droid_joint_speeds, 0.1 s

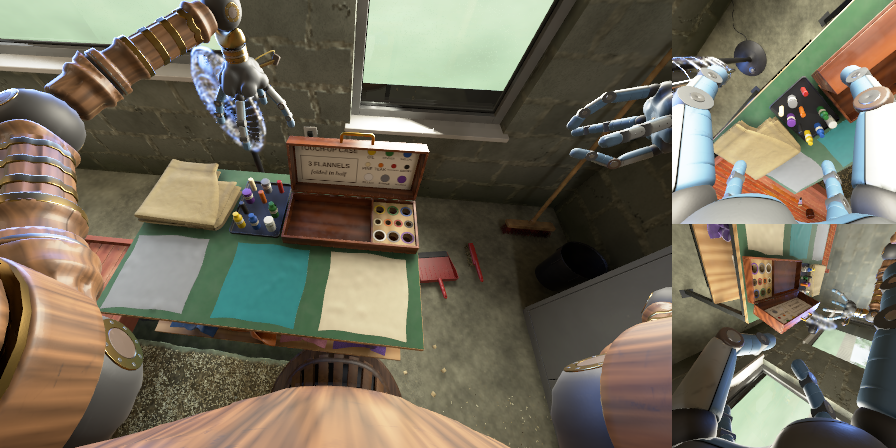R joints 69 57 -37 87 107 -115 -22, 608 -503 1243, 17 81 -56, 67 33 67, 40, tips 0 -30 179, 146 0 157, 0 30 179, -146 0 157. L joints 43 86 -82 82 85 -97 127, 786 298 1120, 0 0 -100, -1 -100 0, 195, tips 0 110 179, 110 0 179, 0 -109 179, -110 0 179. Torso joints 400. Camera 105 1 1630, 53 4 -85, 7 -100 0

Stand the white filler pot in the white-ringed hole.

[0.00, 0.00, 0.00, 0.00, 0.00, 0.00, 0.00, 0.79, 0.000, 0.000, 0.000, 0.000, 0.000, 0.000, 0.000, 0.000, 0.000, 0.000, 0.000, 0.000, 0.08, -0.02, 0.00, 0.14, 0.00, -0.02, -0.17, 0.02, 0.000, 0.019, -0.008, 0.038, 0.000, -0.019, 0.000, -0.038, -0.019, -0.037, 0.000, -0.019, 0.000]
